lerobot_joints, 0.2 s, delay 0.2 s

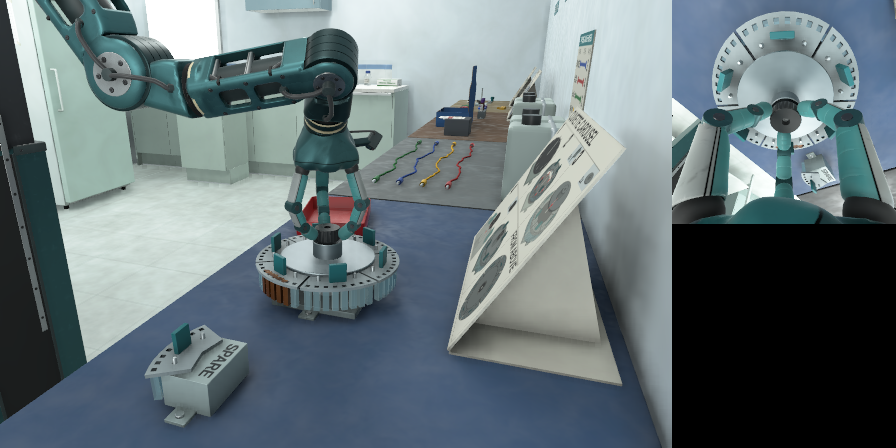R joints -15 26 74 40 -110 81, 471 177 108, 0 1 -100, 57 -82 0, 35, tips 0 -25 152, 24 14 152, -22 13 150. Torso joints 835. Camera 797 -429 350, -43 84 -33, 89 46 0
{"j1.pos": -15.3, "j2.pos": 26.0, "j3.pos": 73.9, "j4.pos": 40.5, "j5.pos": -109.7, "j6.pos": 81.4, "grip.pos": 24, "thumb_x.pos": 0.0, "thumb_y.pos": -25.0, "thumb_z.pos": 151.8, "index_x.pos": 23.5, "index_y.pos": 13.6, "index_z.pos": 152.5, "middle_x.pos": -22.0, "middle_y.pos": 12.7, "middle_z.pos": 150.3, "t1.pos": 835.0}

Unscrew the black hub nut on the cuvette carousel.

{"j1.pos": -15.4, "j2.pos": 17.9, "j3.pos": 86.9, "j4.pos": 37.4, "j5.pos": -89.5, "j6.pos": 113.8, "grip.pos": 33, "thumb_x.pos": 0.0, "thumb_y.pos": -28.8, "thumb_z.pos": 152.4, "index_x.pos": 27.9, "index_y.pos": 15.6, "index_z.pos": 152.0, "middle_x.pos": -27.8, "middle_y.pos": 15.9, "middle_z.pos": 152.0, "t1.pos": 835.0}
